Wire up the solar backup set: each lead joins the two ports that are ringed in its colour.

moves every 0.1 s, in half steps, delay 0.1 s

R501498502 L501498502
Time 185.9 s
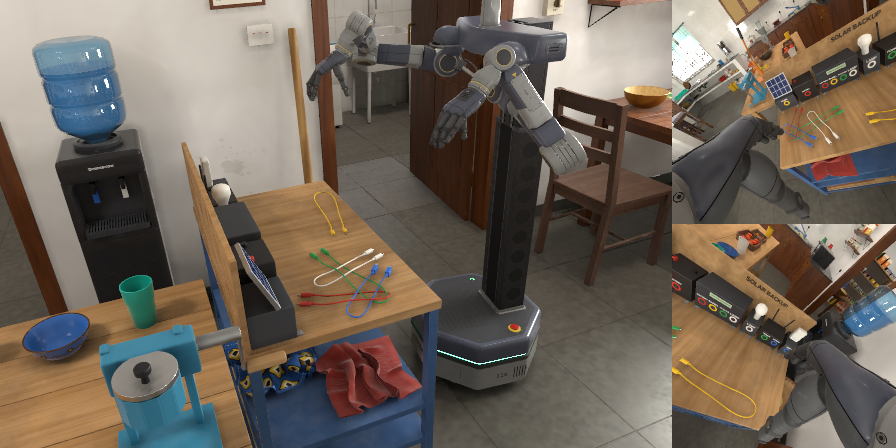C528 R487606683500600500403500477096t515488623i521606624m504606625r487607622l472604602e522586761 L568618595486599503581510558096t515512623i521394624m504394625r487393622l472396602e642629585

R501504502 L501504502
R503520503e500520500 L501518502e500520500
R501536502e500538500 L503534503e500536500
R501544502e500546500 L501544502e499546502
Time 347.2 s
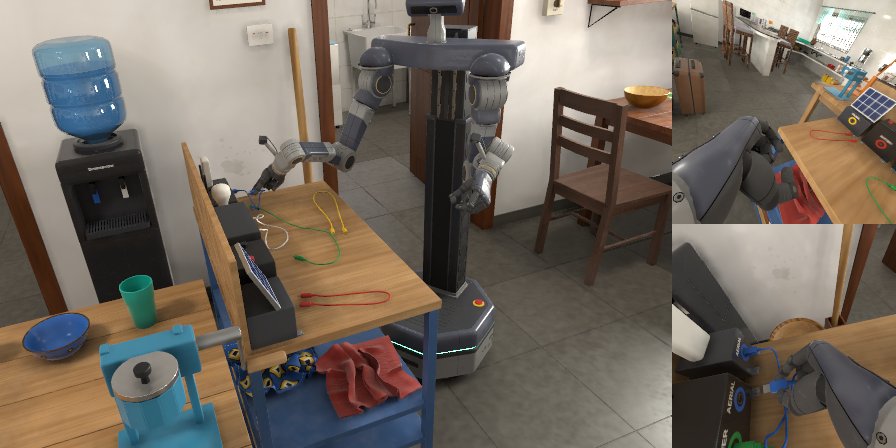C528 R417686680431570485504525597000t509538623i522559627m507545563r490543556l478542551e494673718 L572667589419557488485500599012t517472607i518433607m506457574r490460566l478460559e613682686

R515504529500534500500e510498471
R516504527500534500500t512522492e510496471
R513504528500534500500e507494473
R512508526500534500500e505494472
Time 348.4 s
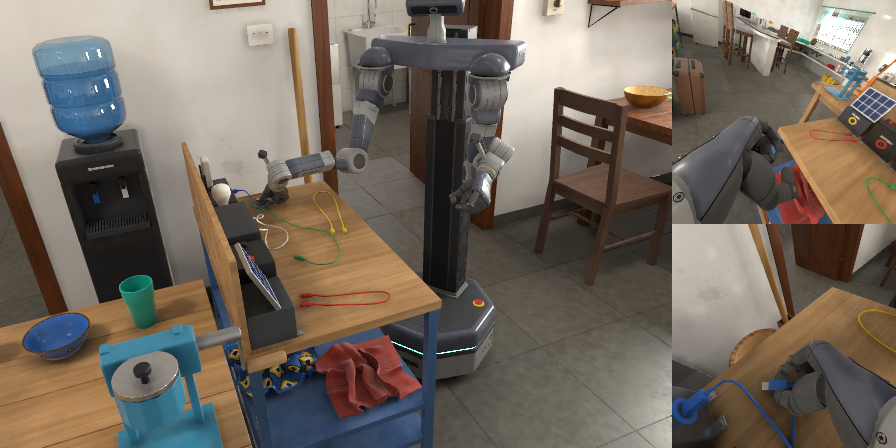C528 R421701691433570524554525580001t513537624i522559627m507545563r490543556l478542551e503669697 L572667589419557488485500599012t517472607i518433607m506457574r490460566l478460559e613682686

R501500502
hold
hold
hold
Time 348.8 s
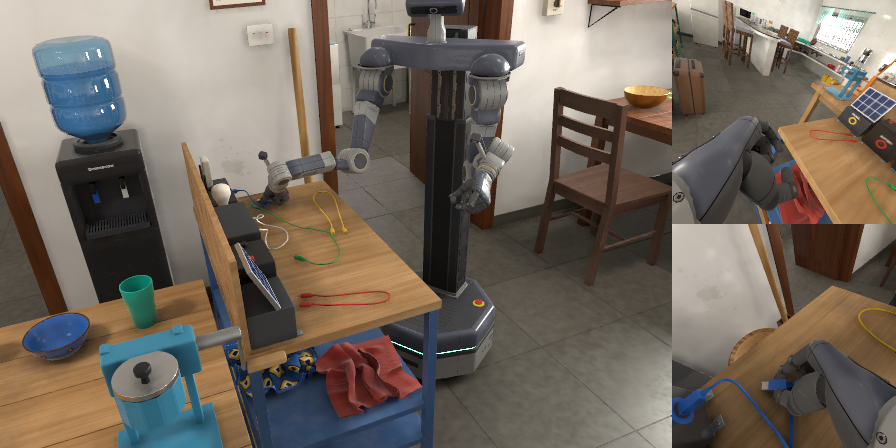C528 R421701691433570524554525580001t513537624i522559627m507545563r490543556l478542551e505669696 L572667589419557488485500599012t517472607i518433607m506457574r490460566l478460559e613683686

Rt508518493i497481492
R501500502t502506498i498494498
Rt500499500i501500500
R501500502502496499500t499498500i501501500
R501500502515484498500t500497500i502503500
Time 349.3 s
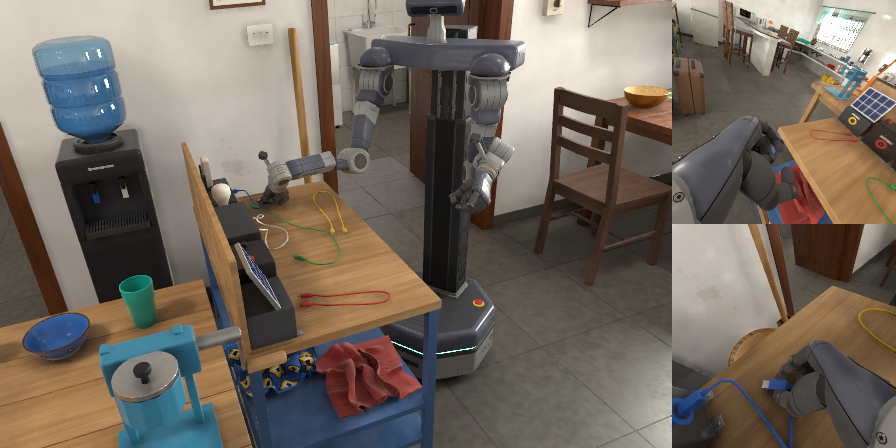C528 R421701691433570524554525580003t514535624i521561627m507545563r490543556l478542551e505669696 L572667589419557488485500599012t517472607i518433607m506457574r490460566l478460559e613683686

R501498504528468497500t500497500i501504500
R501500504532462496500t501491500i498508499m500499505r500498503l501498502
R503500503532464496500t501493500i496506499m500500506r500499503l500499503
R508500500519476497500i495503499m500500506r500498507l501498506
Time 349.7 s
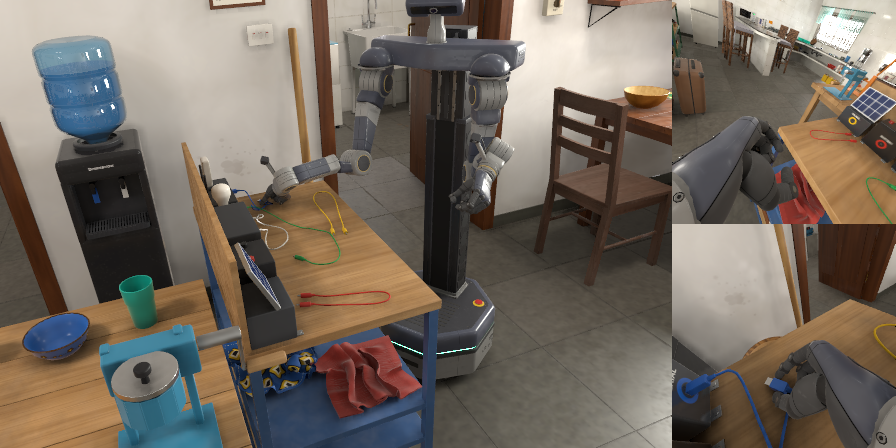C528 R421701692430568522537509592010t513530625i522566627m507545564r490543557l478541551e508672700 L572667589419557488485500599012t517472607i518433607m506457574r490460566l478460559e613683686

R513502497506492500500m499500506r500500504l500500504
R515502498t500499500i497499500r500500504l500500502
R517500498i497499500m500499504r500500502l500500502
R519500497i498499499r500500502
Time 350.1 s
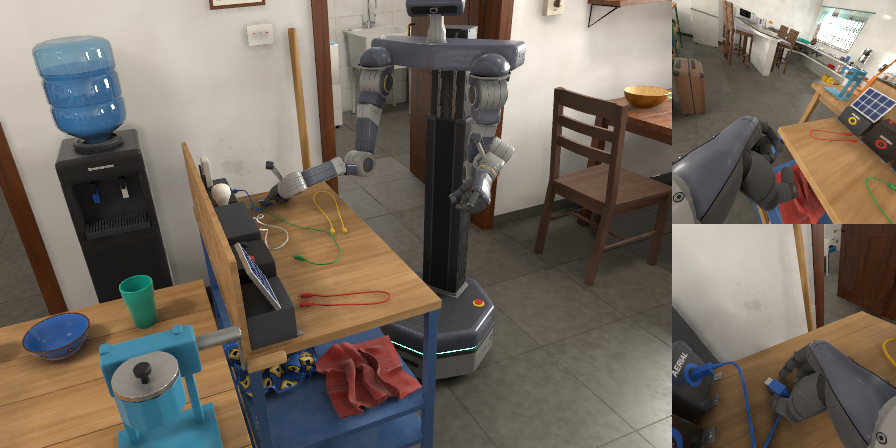C528 R423701691428567521528500596016t516526625i517569626m506544572r490541563l478540557e511675703 L572667589419557488485500599012t517472607i518433607m506457574r490460566l478460559e613683686

R518500496r500500502l501500502
R513500497t498499499l501500502
R509498498r500499501l501499503
R506500500
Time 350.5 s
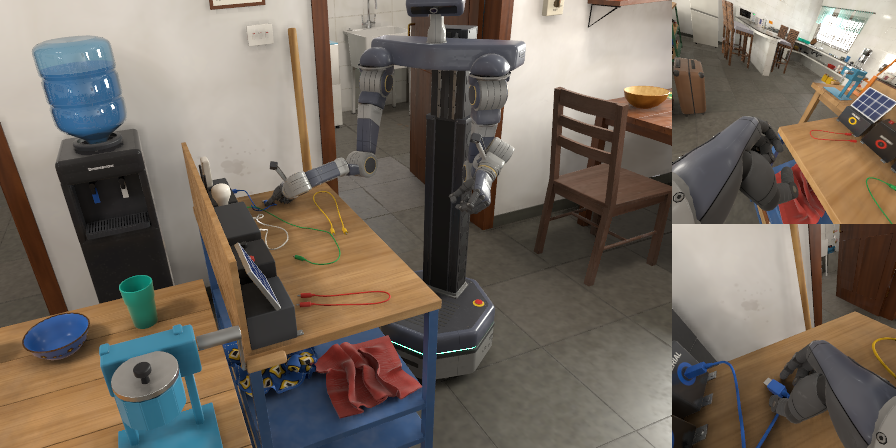C528 R427701690428567521528500596015t516525624i515567625m507543574r490541565l479540559e512675704 L572667589419557488485500599012t517472607i518433607m506457574r490460566l478460559e613683686

Rt499500500
R501500502
Rt499501500
Rt499501500
R502496501498504499500
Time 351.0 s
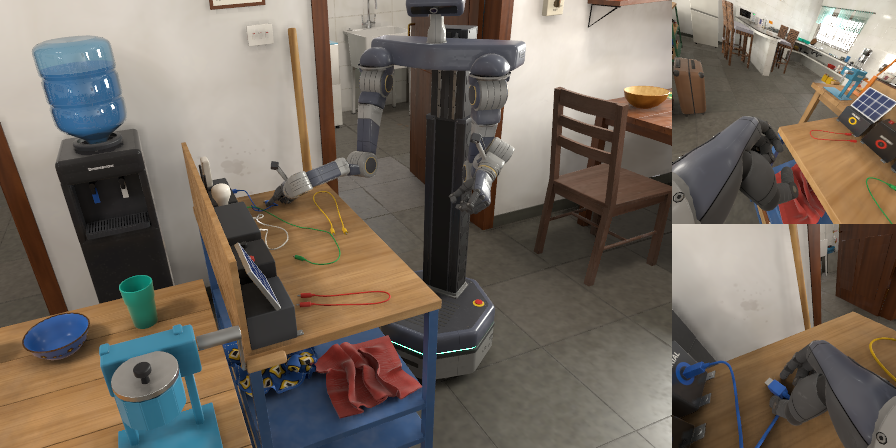C528 R427701690428567521528500596016t515524624i515567625m507543574r490540566l479539561e513676704 L572667589419557488485500599012t517472607i518433607m506457574r490460566l478460559e613683686

R503492497496508499500l500500499
R504490493492518500500
R505492489488528499500e486470453
R505494487486532498500t501501500e486464445
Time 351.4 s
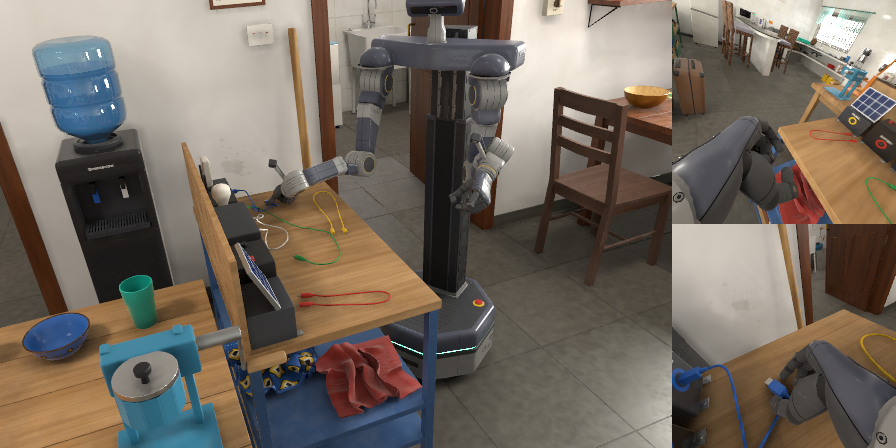C528 R428700689431568525538504593015t514525624i515568625m507543574r490540566l479539560e511674701 L572667589419557488485500599012t517472607i518433607m506457574r490460566l478460559e613683686

R508498486486530496500e486464451
R507500489490522497500e490468460
R504500493492516500500e506466454
R505502497496512501500e515464450
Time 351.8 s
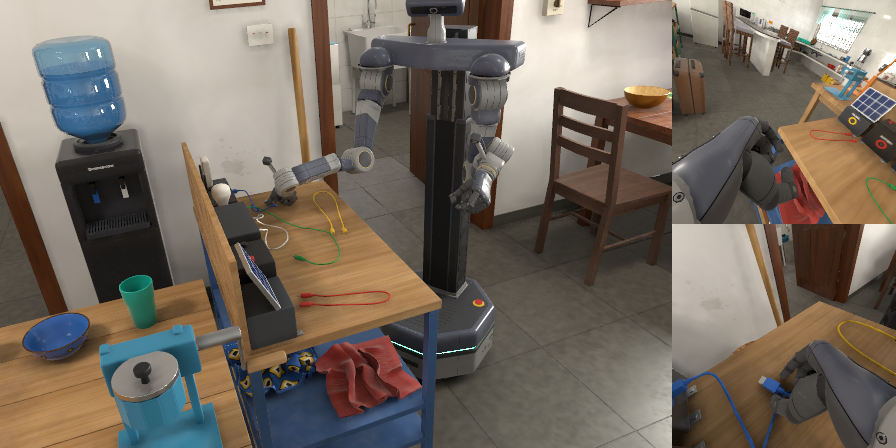C528 R430700686438572532555511583014t515526624i515568625m507543574r490540566l479539560e508666691 L572667589419557488485500599012t517472607i518433607m506457574r490460566l478460559e613683686

hold
R502502501e506488485
R501502502498500499500
hold
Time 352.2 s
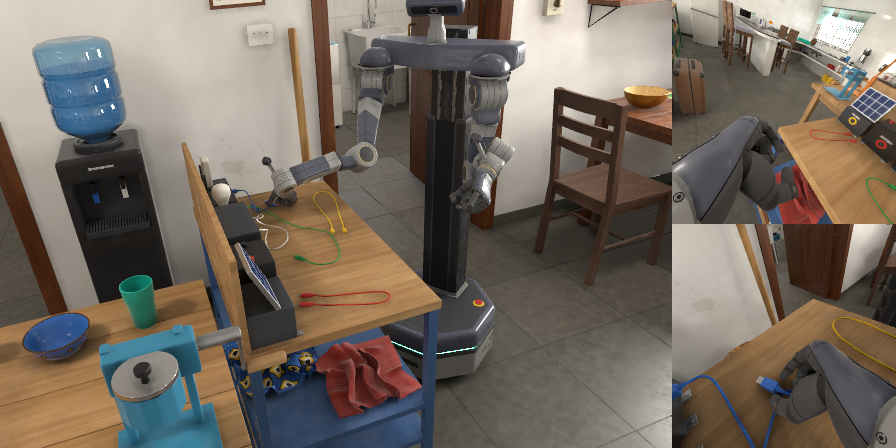C528 R430701686439572533558512580014t515526624i516567625m507543574r490540566l479539560e511661684 L572667589419557488485500599012t517472607i518433607m506457574r490460566l478460559e613683686

R499500502
Rt500503500i499497500
hold
Rt500503500
Rt500503500i500496500
hold
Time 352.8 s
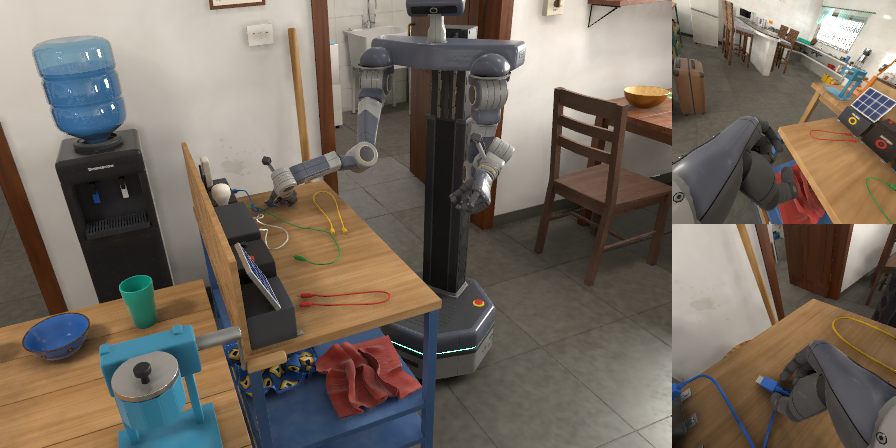C528 R430701686440573533559512580010t515529624i515565625m507543574r490540566l479539560e511661683 L572667589419557488485500599012t517472607i518433607m506457574r490460566l478460559e613683686

Rt500503500i501496500
Rt500503500i501496500
Ri500496500
Rt500503500i500496500
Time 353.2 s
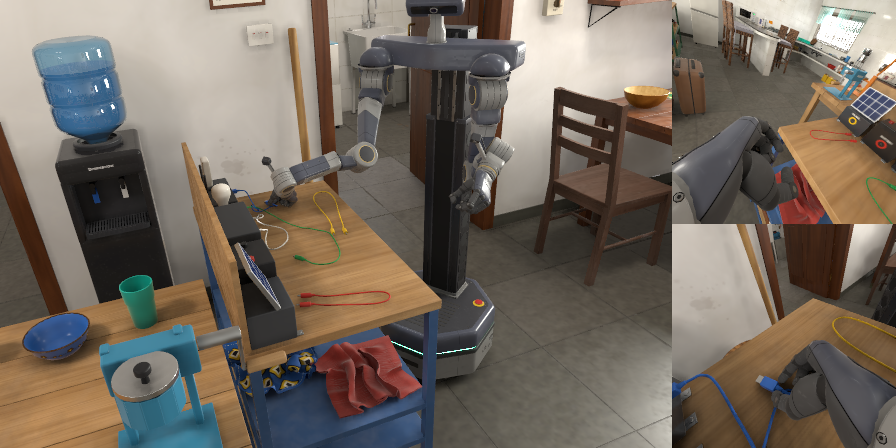C528 R430701685440573533558512580004t515532624i516560625m507543574r490540566l479539560e511661683 L572667589419557488485500599012t517472607i518433607m506457574r490460566l478460559e613683686

Rt499503500i500496500
Rt499499500i500497500
Rt500503499i501496499l500501499
Rt501510497i502490496m500500497r500500497l500500498
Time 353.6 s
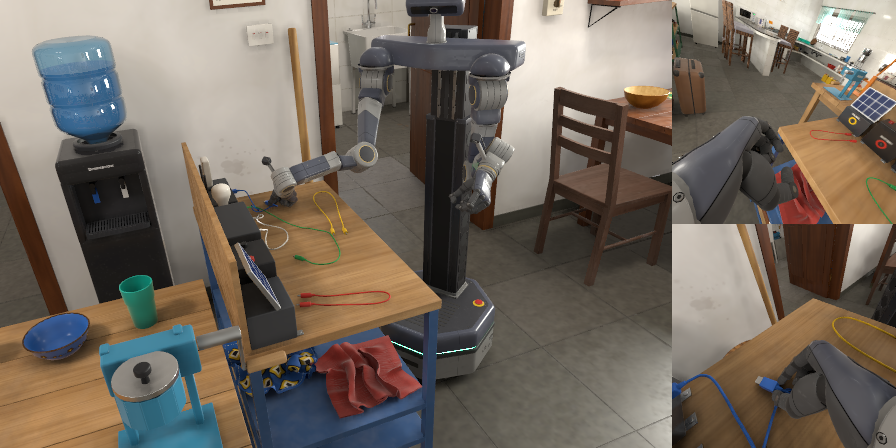C528 R430701686440573533558512580003t515533624i516557626m507543574r490540566l479539560e511661683 L572667589419557488485500599012t517472607i518433607m506457574r490460566l478460559e613683686

Rt501512497i502489496l501500497
Rt501506499i501495499m500500497r500500497l501500497
Rt500503499i500498499m500500497r500500497
Ri500497499m500500497r500500497l500500497
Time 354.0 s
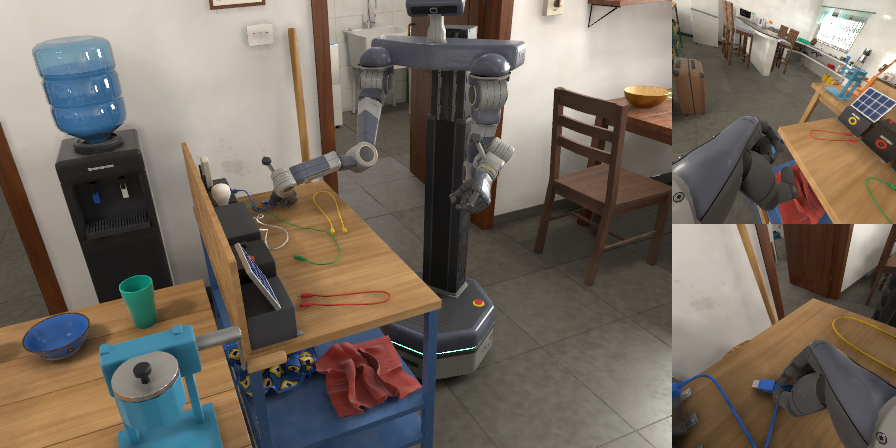C528 R430701686440573533558512580000t515536624i517554625m507543571r490540563l479539557e511661683 L572667589419557488485500599012t517472607i518433607m506457574r490460566l478460559e613683686

Rt500505499i500496499m500500497
Rm500500497r500501498l500501498
Rm500500497
Rt501506498i501494498r500501498l500501499
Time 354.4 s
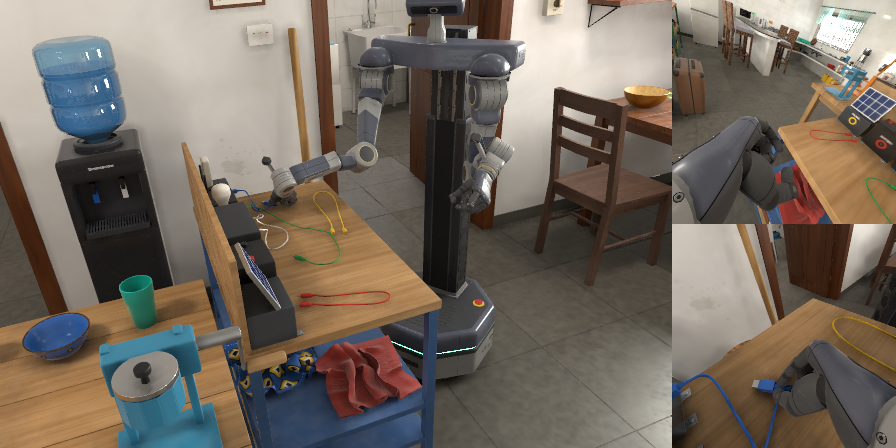C528 R430701686440573533558512580000t515536624i516554625m507544567r490541559l479540554e511661683 L572667589419557488485500599012t517472607i518433607m506457574r490460566l478460559e613683686

Rt501507498m500501498r500501498l500501499
Rl500501498
Ri501494498r500501499
Ri501493498m500500499r499501499
Rt501508498
Rm500500498r500501499
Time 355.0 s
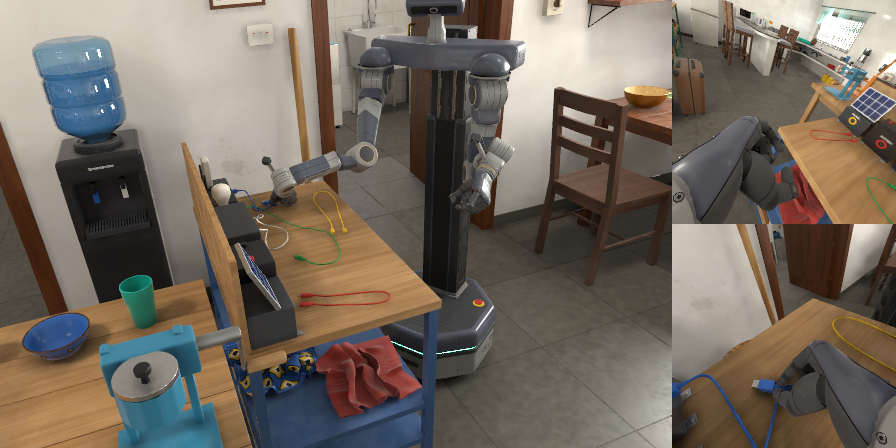C528 R430701686440573533559512580000t515536624i516554625m507545565r490542557l478541552e511661683 L572667589419557488485500599012t517472607i518433607m506457574r490460566l478460559e613683686

R499500504i502492497r500501499l500501499
Rt501509497
R501500502
R502498501t501511496i501490496
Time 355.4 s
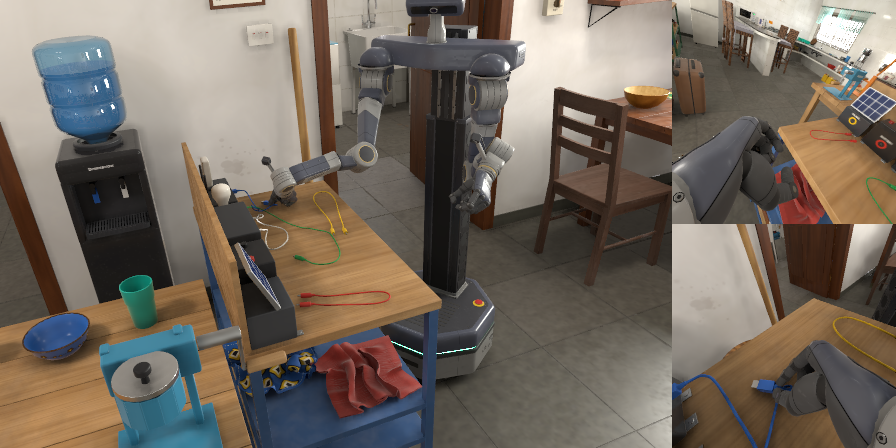C528 R430701686440573533559513580000t515536624i517553625m507545563r490543556l478542551e511661683 L572667589419557488485500599012t517472607i518433607m506457574r490460566l478460559e613683686

R502492501502494501500t501514496i501487495
R501484502501486502500t501515495i502486494
R503472503501476504500
R506462502501466504500t502515495i503485494
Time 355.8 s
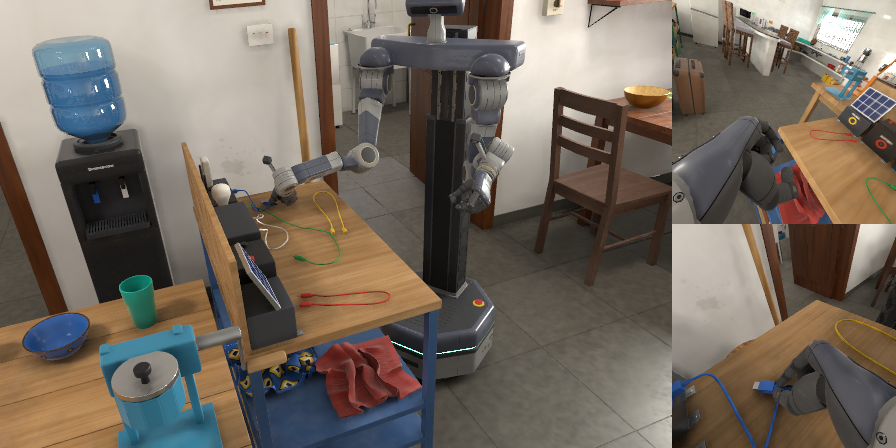C528 R430699686437572530554512583000t515537624i516553625m507545563r490543556l478542551e513663684 L572667589419557488485500599012t517472607i518433607m506457574r490460566l478460559e613683686

R506456502503460505500
R503456503503460505500
R494464500503458505500t501510496i500490496r500500499
R486476498503458505500t501508497i499493497
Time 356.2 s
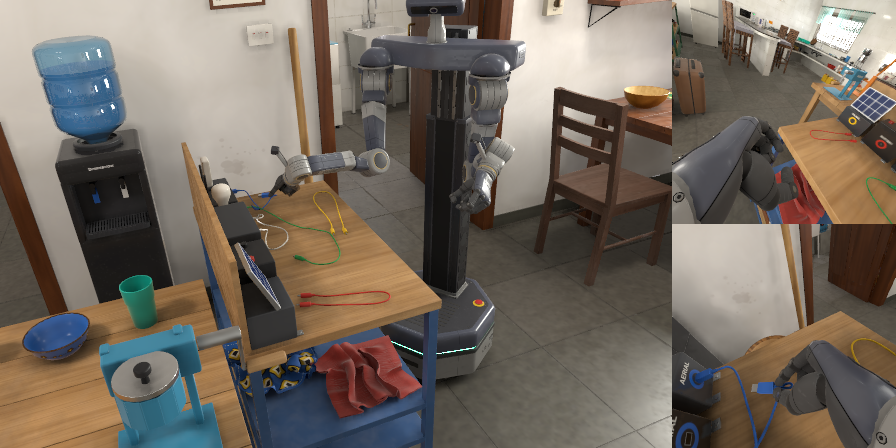C528 R430690685429569512528513595000t515537624i519552625m507545563r490543556l478542551e523670692 L572667589419557488485500599012t517472607i518433607m506457574r490460566l478460559e613683686

R478490496502460507500
R472500495502460507500
R470504494501458504500
R469504494501458504500
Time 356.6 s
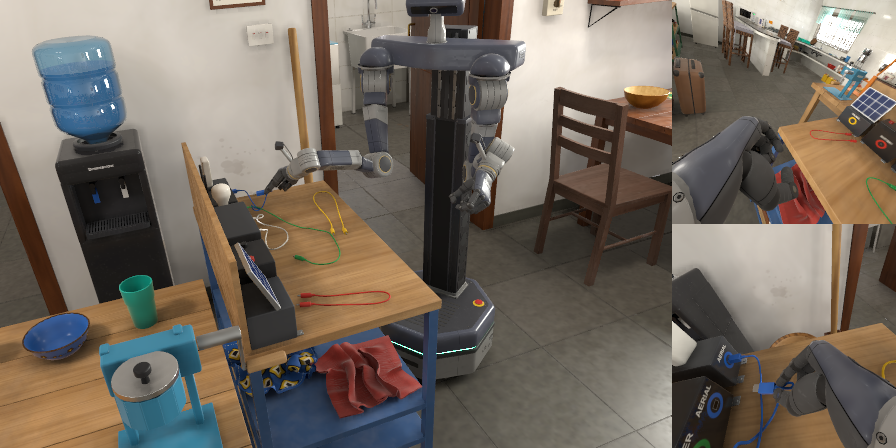C528 R426688683426566490496511599000t514537624i517553625m507545563r490543556l478542551e526676701 L572667589419557488485500599012t517472607i518433607m506457574r490460566l478460559e613683686

R467506493500464506500t502511497i501490497
R465510493501472504500t502513496i501488496
R467512491501482502500t502514496i502486495
R473514491501492502500t503516494i503485493
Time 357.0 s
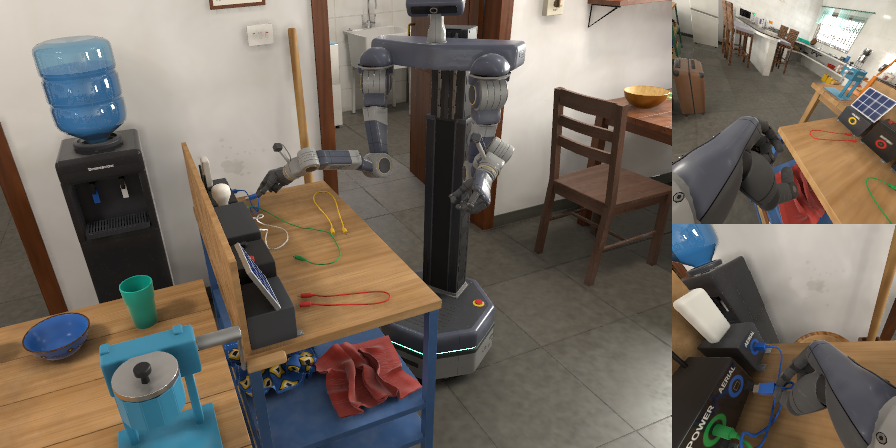C528 R418689680429564471469510595000t514537624i516553625m507545563r490543556l478542551e526679708 L572667589419557488485500599012t517472607i518433607m506457574r490460566l478460559e613683686

R485508494t503515495i503486494
Rt502509497i501492497
hold
R501498502
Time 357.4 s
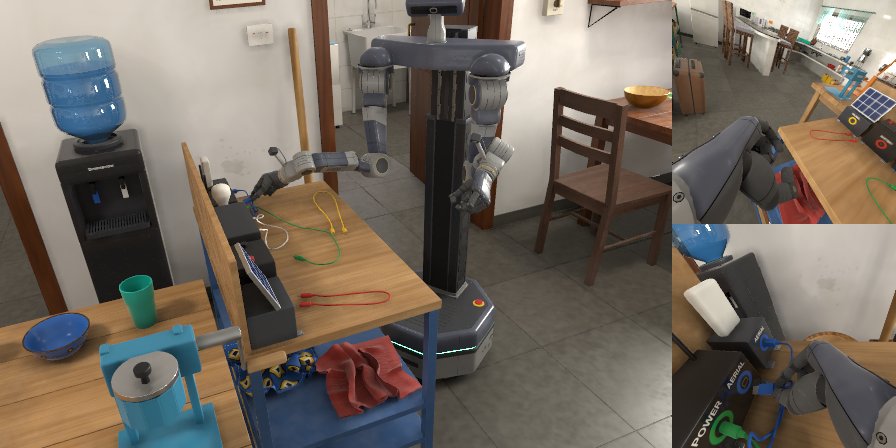C528 R414691679430564468466509594000t514537624i518552625m507545563r490543556l478542551e524679707 L572667589419557488485500599012t517472607i518433607m506457574r490460566l478460559e613683686

hold
R500500500496500501500
R498500499491504502500
R496500501485510502500
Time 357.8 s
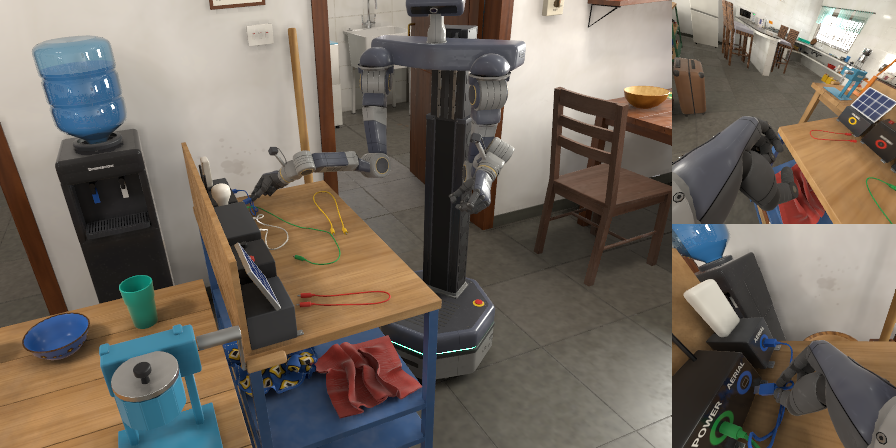C528 R414691679430563468466510593000t514537624i516553625m507545563r490543556l478542551e525679707 L572667589419557488485500599012t517472607i518433607m506457574r490460566l478460559e613683686

R494500500481514503500
R494500498479514503500
R496500499479514503500
R496500501482512504500
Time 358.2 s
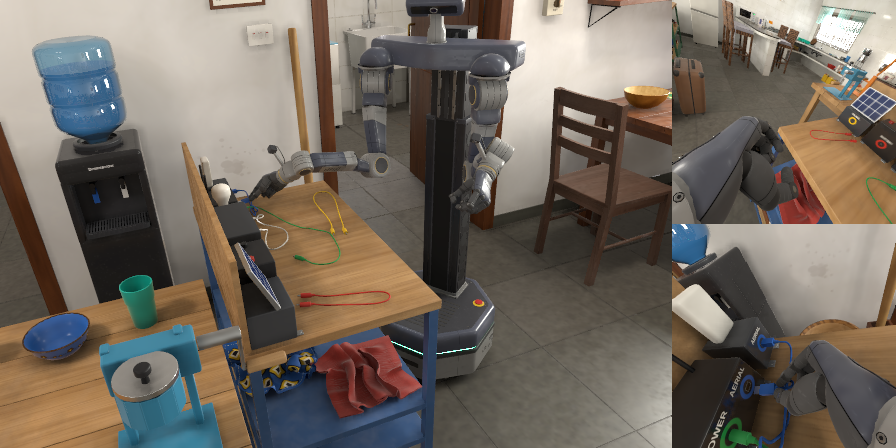C528 R412691678425558466474522594000t513537624i516553625m507545563r490543556l478542551e524678705 L572667589419557488485500599012t517472607i518433607m506457574r490460566l478460559e613683686

R498498499487508503500
R498498499492506500500
hold
R501500502
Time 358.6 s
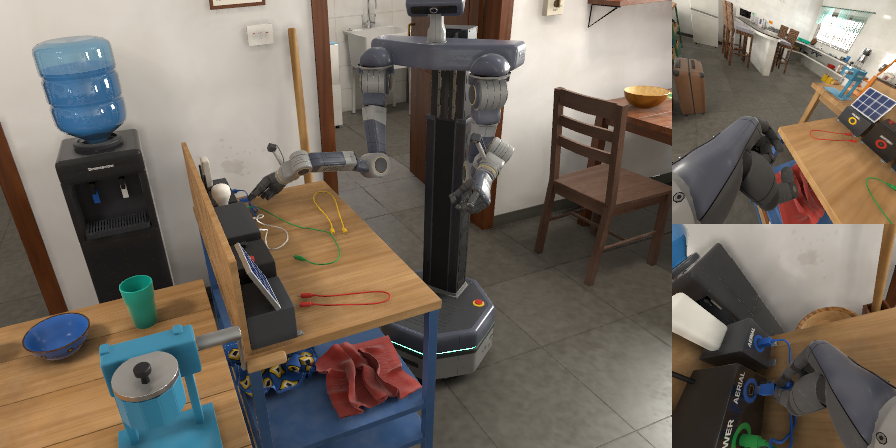C528 R411691678422553466480531593000t513537624i516553625m507545563r490543556l478542551e523677704 L572667589419557488485500599012t517472607i518433607m506457574r490460566l478460559e613683686

hold
hold
R496498499498500501500
R492500498495502503500
R494500498495502503500
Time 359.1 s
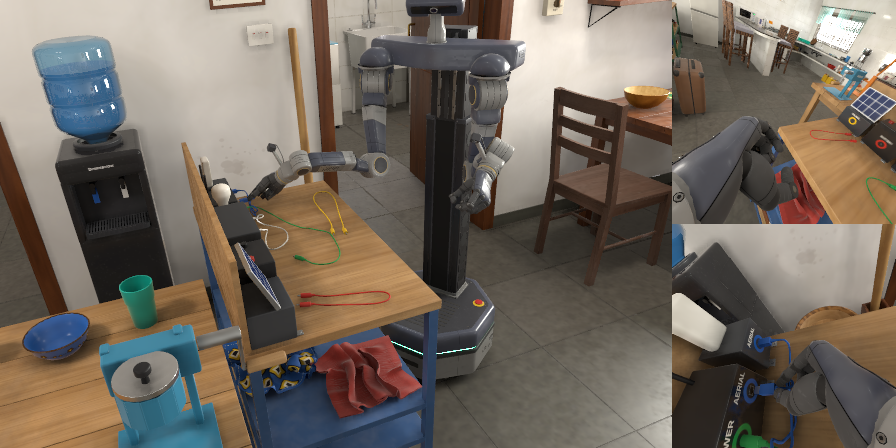C528 R411691678422553466481532593000t513537624i516553625m507545563r490543556l478542551e523677703 L572667589419557488485500599012t517472607i518433607m506457574r490460566l478460559e613683686

R494498500
R494498500e499494487
R496500499
R497500497t503510497i502490496
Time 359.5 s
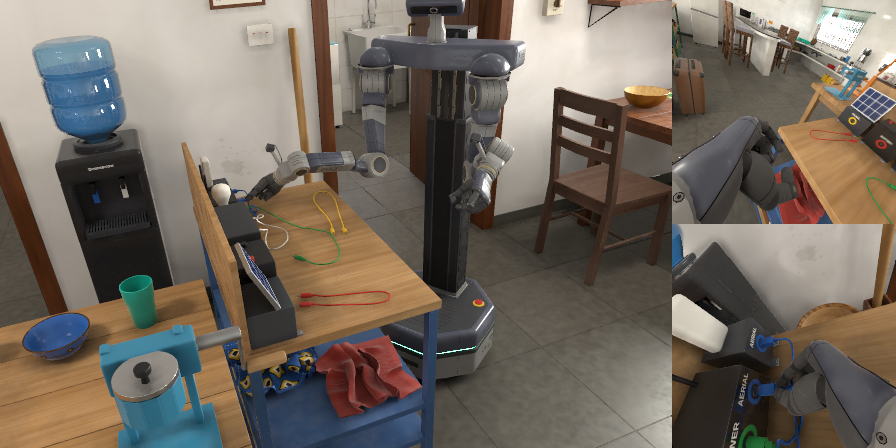C528 R409691677421551465481534592000t513537624i516553625m507545563r490543556l478542551e523676702 L572667589419557488485500599012t517472607i518433607m506457574r490460566l478460559e613683686

R494500498t503512497i502489496
R492498498t503514496i502487495
Rt504515495i503485494
R495500497t504516494i503483493
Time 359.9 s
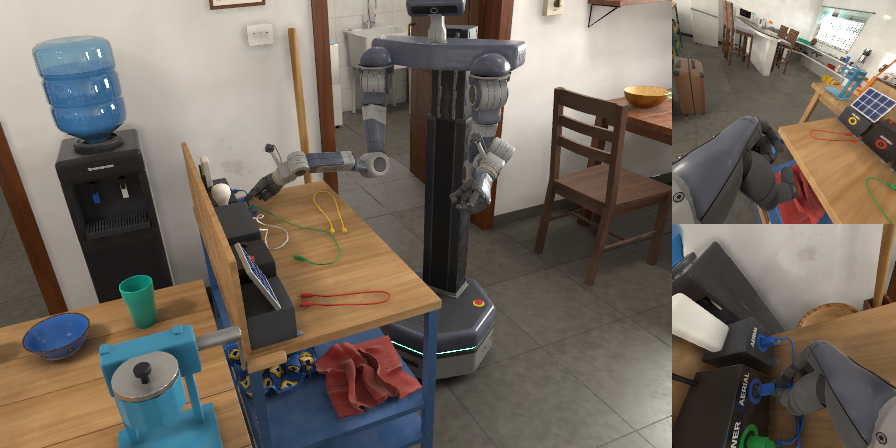C528 R409691677421551466481534592000t512538624i516553626m507545563r490543556l478542551e522676701 L572667589419557488485500599012t517472607i518433607m506457574r490460566l478460559e613683686

Rt505518493i503481491
hold
Ri503482492
Rt505511496i501487495r500500501
